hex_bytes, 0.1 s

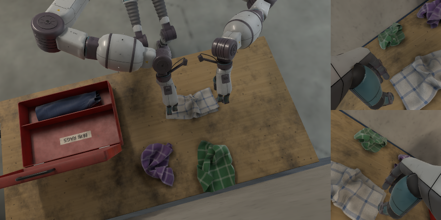R -14 1131 386, -1 100 3, 13 3 -99, 36, tips 21 30 153, 30 86 154, 6 86 155. L 215 1131 431, -1 100 3, -23 -3 97, 36, tips 21 -30 153, 30 -86 155, 6 -86 154. Base. Camera 2020, -3 96 29, 100 4 0

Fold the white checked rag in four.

80C809820800800800B3080080080080080080080080080080C7FA8207FF8037F0B28800800800800800800800800800800800800
